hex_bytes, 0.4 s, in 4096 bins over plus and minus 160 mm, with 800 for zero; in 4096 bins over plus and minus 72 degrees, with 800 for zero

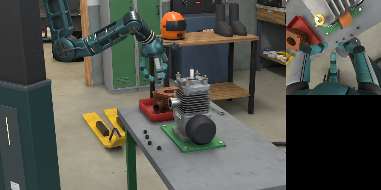R 44 430 1599, 15 99 5, -75 14 -65, 30, tips 0 -26 152, 20 11 152, -19 11 152. Base. Camera 664, -1 30 95, 100 3 0

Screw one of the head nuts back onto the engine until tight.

6EA88395E7EE7F27D2D3D80081E8058007FC801802802802800800800
